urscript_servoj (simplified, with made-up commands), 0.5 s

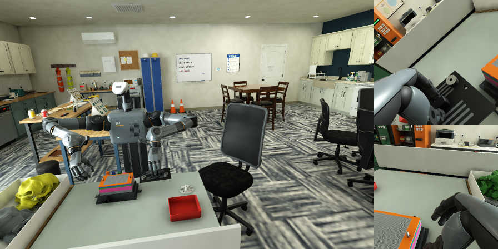R joints 55 91 -58 132 65 -42 88, 557 -165 952, 2 53 -85, 99 -14 -7, 45, tips 17 16 123, 26 77 125, 6 77 125, -15 78 121. L joints 62 76 -61 123 55 -68 64, 592 185 935, 1 2 -100, -100 6 -1, 11, tips 17 -32 124, 25 -60 125, 6 -58 124, -13 -57 121. Torso joints 561. Base. Camera 1587 236 1491, -95 14 -28, 15 99 -4
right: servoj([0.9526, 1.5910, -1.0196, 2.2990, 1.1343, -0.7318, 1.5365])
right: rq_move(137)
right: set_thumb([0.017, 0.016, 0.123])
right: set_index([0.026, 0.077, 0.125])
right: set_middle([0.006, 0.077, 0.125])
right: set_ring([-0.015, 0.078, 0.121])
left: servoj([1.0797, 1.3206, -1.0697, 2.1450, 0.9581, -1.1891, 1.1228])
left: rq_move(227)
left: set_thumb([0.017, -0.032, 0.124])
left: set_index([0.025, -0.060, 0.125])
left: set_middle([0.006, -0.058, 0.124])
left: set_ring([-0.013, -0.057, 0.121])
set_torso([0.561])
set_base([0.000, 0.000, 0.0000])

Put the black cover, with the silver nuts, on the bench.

right: servoj([0.9539, 1.5937, -1.0186, 2.3006, 1.1372, -0.7318, 1.5357])
right: rq_move(136)
right: set_index([0.026, 0.077, 0.124])
right: set_middle([0.006, 0.077, 0.124])
left: servoj([0.9489, 1.3120, -1.1740, 2.0833, 0.7786, -1.0118, 1.1478])
left: rq_move(255)
left: set_thumb([0.020, -0.053, 0.117])
left: set_index([0.024, -0.048, 0.121])
left: set_middle([0.006, -0.052, 0.121])
left: set_ring([-0.013, -0.054, 0.120])
set_base([0.000, 0.000, -0.0002])
